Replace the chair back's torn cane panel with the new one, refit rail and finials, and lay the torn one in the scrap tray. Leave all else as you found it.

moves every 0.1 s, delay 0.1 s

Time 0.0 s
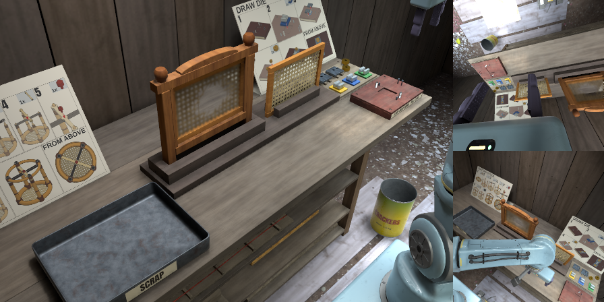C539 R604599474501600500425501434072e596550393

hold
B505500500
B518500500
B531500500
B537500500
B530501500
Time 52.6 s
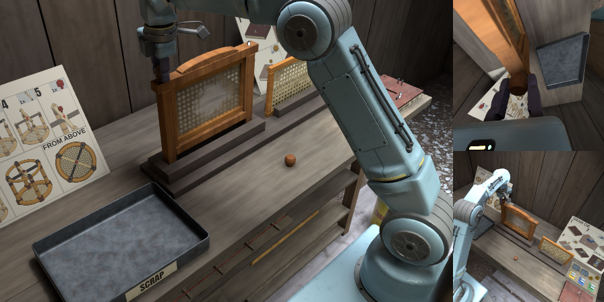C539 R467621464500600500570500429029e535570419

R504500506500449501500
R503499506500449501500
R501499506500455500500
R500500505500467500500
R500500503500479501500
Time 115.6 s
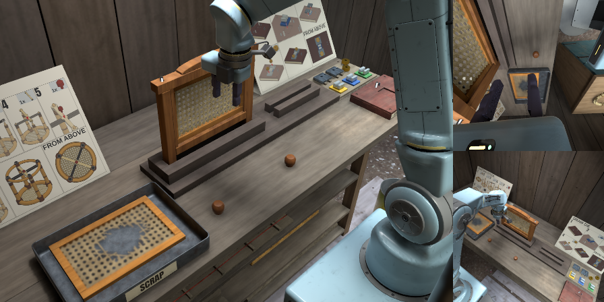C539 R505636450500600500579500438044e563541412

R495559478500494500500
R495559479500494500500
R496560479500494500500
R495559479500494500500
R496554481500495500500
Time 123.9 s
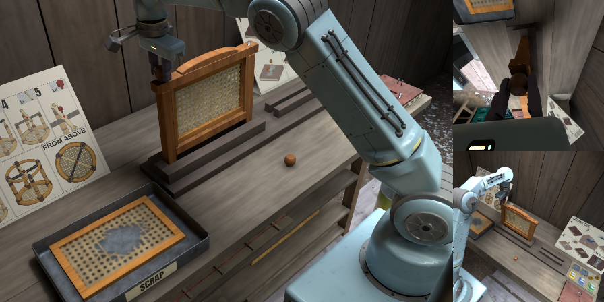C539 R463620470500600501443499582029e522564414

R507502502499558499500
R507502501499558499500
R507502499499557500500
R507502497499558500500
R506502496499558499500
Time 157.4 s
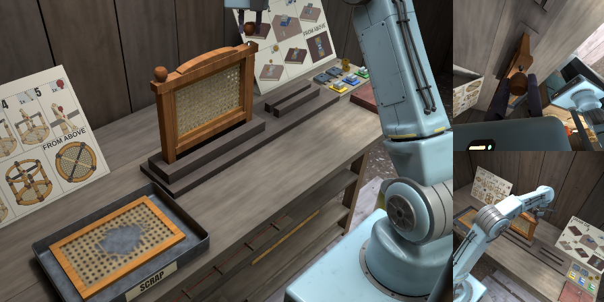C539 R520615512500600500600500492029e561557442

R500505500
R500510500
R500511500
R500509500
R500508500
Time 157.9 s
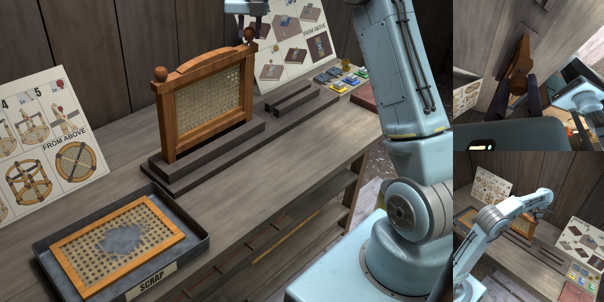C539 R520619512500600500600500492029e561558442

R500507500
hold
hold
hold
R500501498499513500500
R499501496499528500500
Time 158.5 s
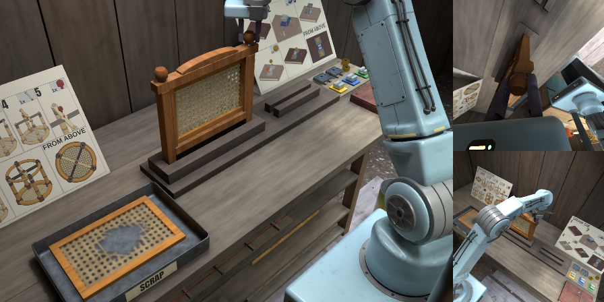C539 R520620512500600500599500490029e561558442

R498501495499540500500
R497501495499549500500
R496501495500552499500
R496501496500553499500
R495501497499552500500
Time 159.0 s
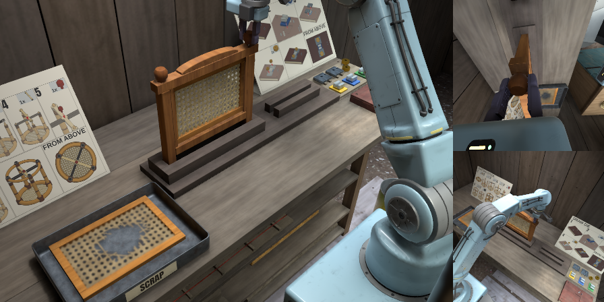C539 R518620509500600500559500419029e556556438

R494501498499552499500
R494501499499553499500
R494501500499554499500
R494501502499555500500
R494501503499556500500
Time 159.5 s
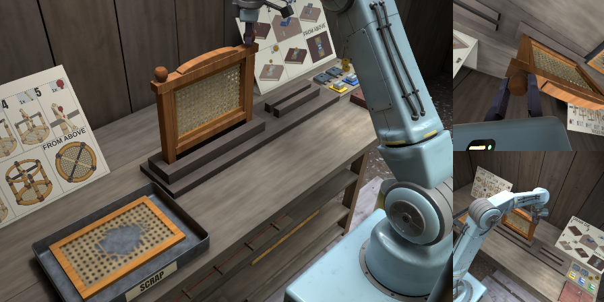C539 R515620509500600501464501407029e549558435

R495501504498555500500
R496501506498556500500
R497501507499558500500
R498501507499558500500e482510500
R500502507499558500500e482511500
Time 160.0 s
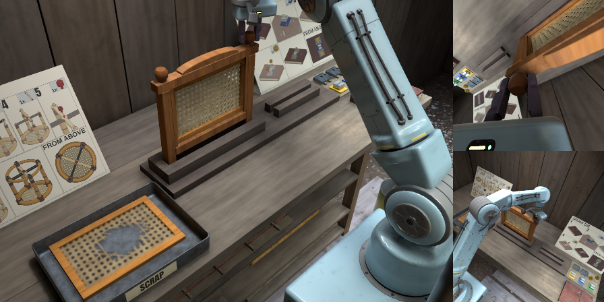C539 R513620512500600500401500486029e540562435

R501502507499558500500
R503502507499558500500
R504502506499557500500
R505502505499558500500
R506502503499557499500
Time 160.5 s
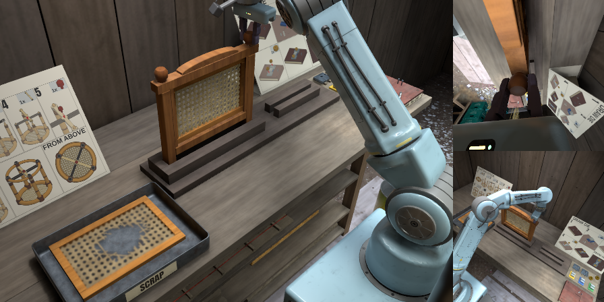C539 R514620515500600500442500582029e533567436

R506502502499557499500
R507502500499558500500e484512496
R507502498499558500500
R506502497499557500500
R505502496499557500500
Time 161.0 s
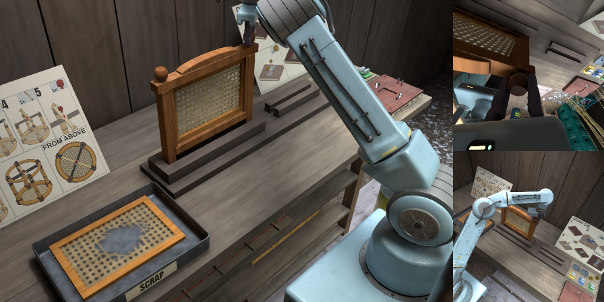C539 R518620515500600500545500589029e525573434

R504502495499558500500
R504502494498558500500
R502502493498558500500
R501502493499553500500e481521497
R500502495500539500500
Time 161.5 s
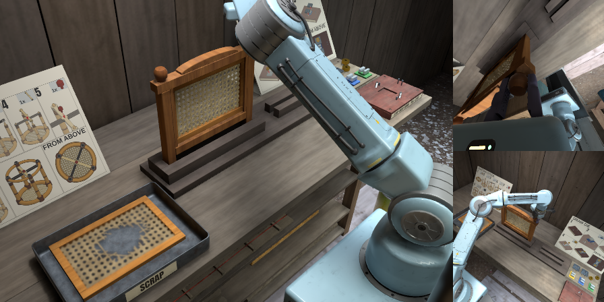C539 R520620512500600500600500502028e516582431

R500502497499524500500
R500502499499511500500
hold
R500502501500500500500
hold
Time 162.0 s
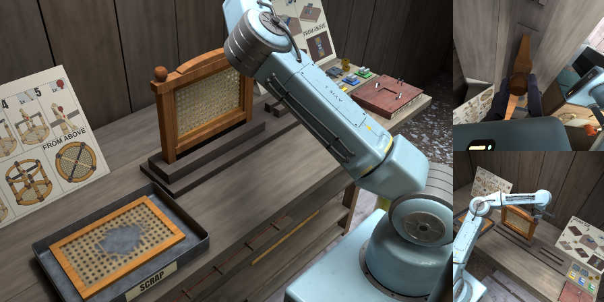C539 R519620511500600500596500471028e514585431

hold
R500502500500500500514
hold
hold
hold
R501500501500495500500
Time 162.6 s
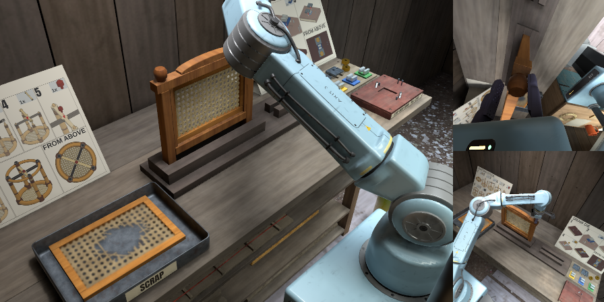C539 R519621511500600500596500471043e513585431

R504500502500483500500
R506500504500470500500
R504500507500456500500
R499500509500447500500
R496499509501444500500
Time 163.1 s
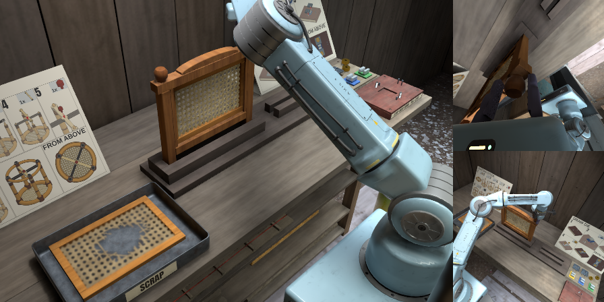C539 R521621514500600500594500535043e520578433

R494499508501443501500
R493500506500442501500
R492500505500443500500
R490499503501442500500e511493506
R490499501501443500500
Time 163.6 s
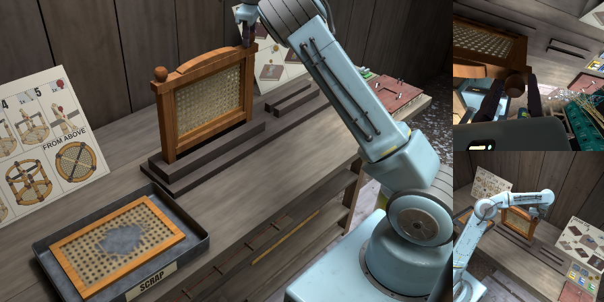C539 R517621517500600500513500599043e529572436

R491501498500443500500
R491500496500443500500
R492499494500443501500
R493500493500443501500
R495500492501442500500
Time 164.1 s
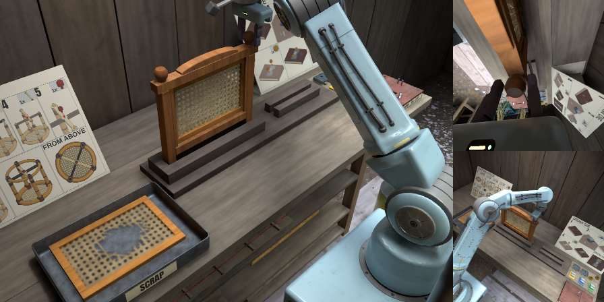C539 R512621515500600500418500558043e536567437

R496500491501442500500
R499500489501442500500
R502500490500443500500
R503499490500443500500
R505500492500443500500e514490497
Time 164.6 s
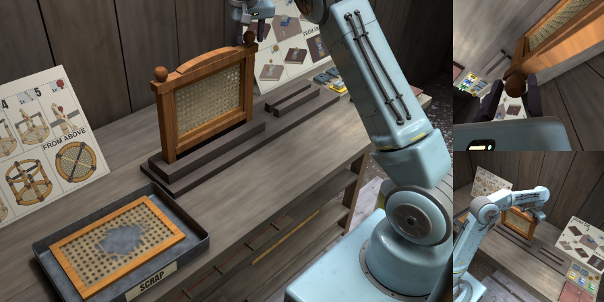C539 R512621510500600500411500454043e544560436

R507500493501444501500e514491497
R507500494501445501500e515492499
R509499496500447500500
R509500498500447500500
R509500500501448500500
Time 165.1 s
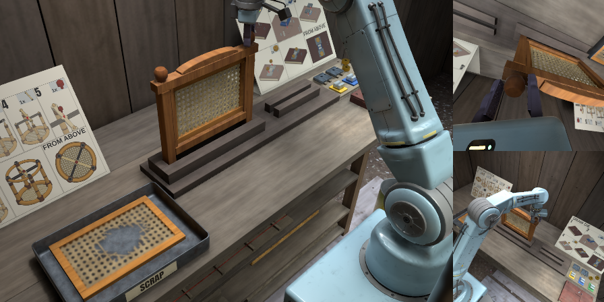C539 R516621507500600500495500400043e552556435

R509500502501448501500
R509500504500448501500
R508500506500448500500
R506500506500448500500
R505500507500449501500
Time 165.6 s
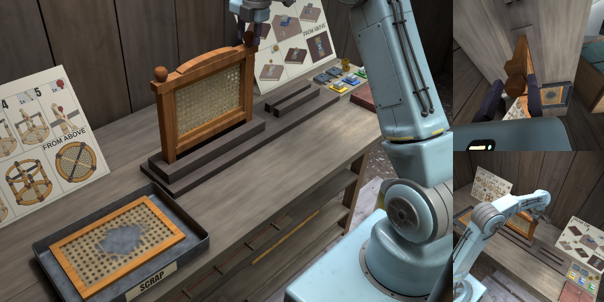C539 R520621509500600500580500440043e559556439

R504500508500453501500
R499500506501465500500
R495500503501478500460
R497500502500490500460
R500500501500497500460
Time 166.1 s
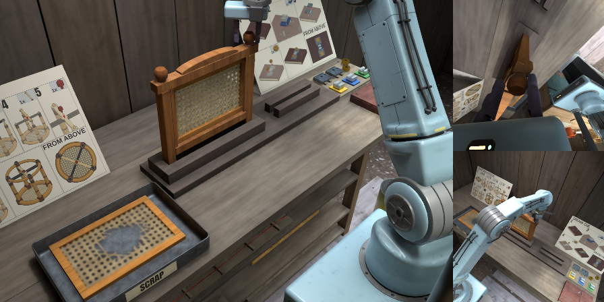C539 R520621512500600500600500492031e562558443

hold
hold
hold
R500500500499504500500
R500500498499516500500
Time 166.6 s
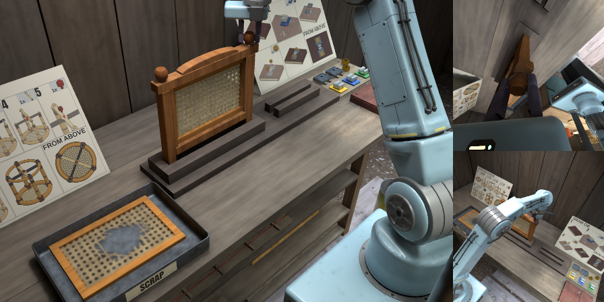C539 R520621512500600500600500490029e562558443

R499500497500530500500
R498500495500542500500
R497500495500549499500
R496501495499551499500
R495501496499552500500
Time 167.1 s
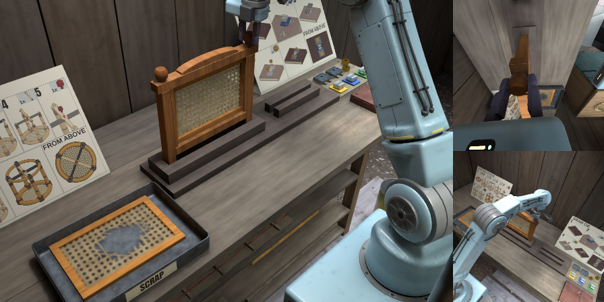C539 R518621510500600500564500423029e558557439

R495501497499552499500
R494501498499553499500e483501493
R494501499499553499500e483503494
R494501501499555500500e484505496
R494501502499555500500
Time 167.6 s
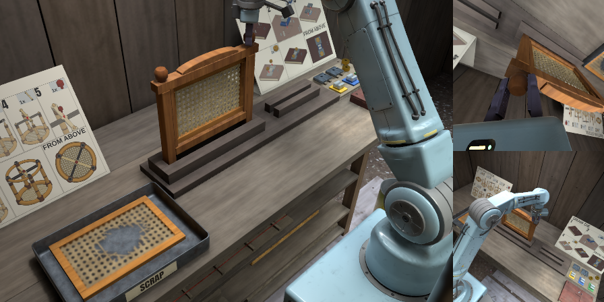C539 R515621509500600501469501405029e550557436

R495501503498554500500
R495501505498555500500
R496501506499556500500
R497501506499557500500
R499501507499558500500
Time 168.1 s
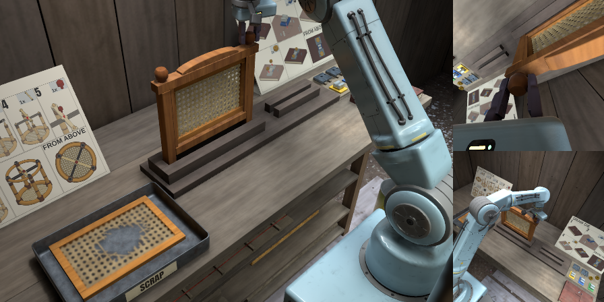C539 R513621512500600501402500480029e542561435

R500501507499557500500
R501501507499557500500
R502501506499557500500
R504501505499557499500e484511499
R505501504499558500500e484511498
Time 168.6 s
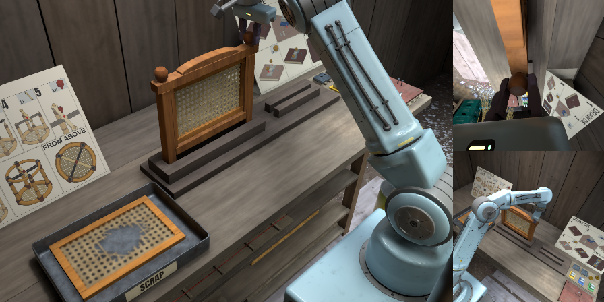C539 R514621515500600500437500577029e534567436

R506501502499558500500
R506502501499557500500
R506502500499557500500
R506502498499557500500
R506502496499558500500
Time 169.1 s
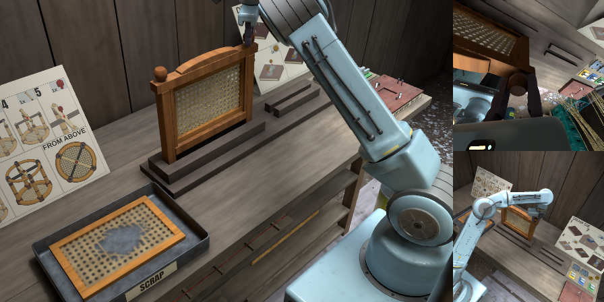C539 R517621516500600501539499592029e527572434

R506502495498558500500e482515495
R504502495498557500500
R503502494499558500500
R502502493499558500500
R501502494499550500500
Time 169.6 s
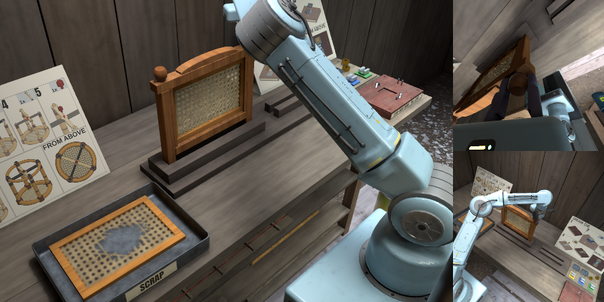C539 R519621512500600500600500508029e517580431

R500502496499536500500
R501502498500521500500
R501502499500509500500
hold
hold
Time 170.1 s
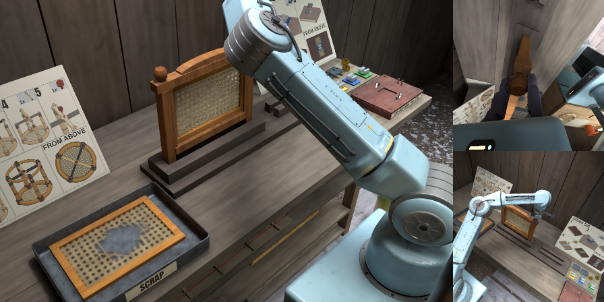C539 R519621511500600500596500471029e514584430

R501502501500499500514
hold
hold
hold
R500500500500498500500
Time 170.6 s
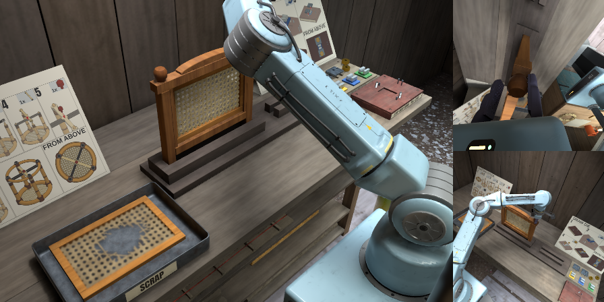C539 R520621511500600500596500472043e514584431

R503500502500488500500
R505500503500475500500
R504500506500460500500
R500499508500448500500
R497499509500443500500
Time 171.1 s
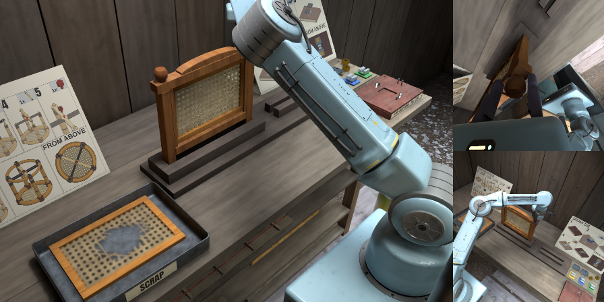C539 R521621514500600500596500529043e520578432

R496499508501443501500e517488508
R493500507501443501500e515490508
R491500506500442500500e515491508
R491499504500443500500e515491507
R491500501501443500500e514491505
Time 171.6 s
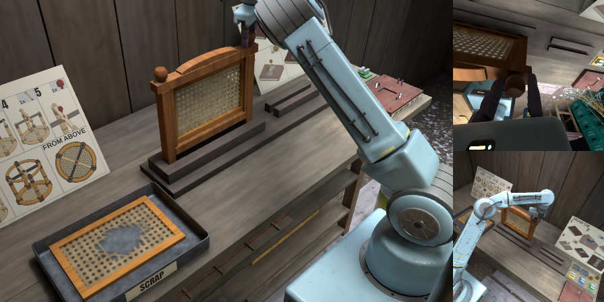C539 R517621517500600500519500598043e529572436

R491500499501443500500e512492503
R490500497500442500500e511493502
R491500495500443500500
R492500493500443501500
R495499492500443501500
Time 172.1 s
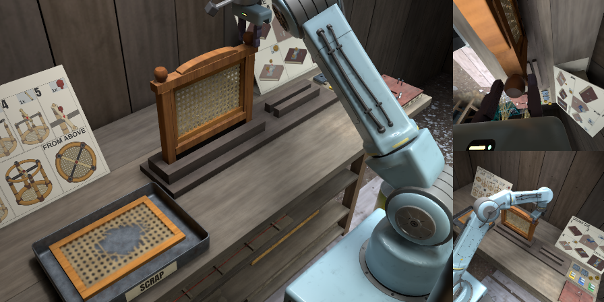C539 R512621515500600500422500563043e535567437

R496500491501442500500
R498500490501443500500
R500500490500443500500
R504500491500443500500
R505500491501443500500
